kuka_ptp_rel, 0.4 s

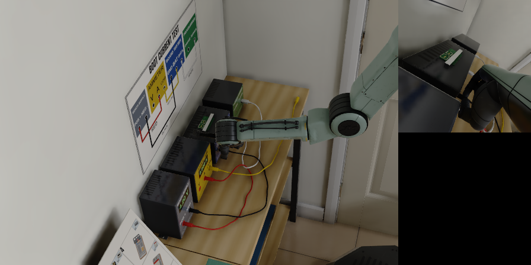R joints -23 20 62 -38 -85 110, 626 91 38, 16 3 -99, 19 -98 0, 0, tips 21 44 128, 25 66 131, 8 54 76, -14 51 68. Torso joints 814. Base. Camera -58 1184 1389, 42 -58 -70, -85 -51 -8

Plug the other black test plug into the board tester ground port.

PTP_REL {A1 0.08, A2 0.85, A3 -1.23, A4 -0.03, A5 0.35, A6 0.18}
GRIP(0.3)
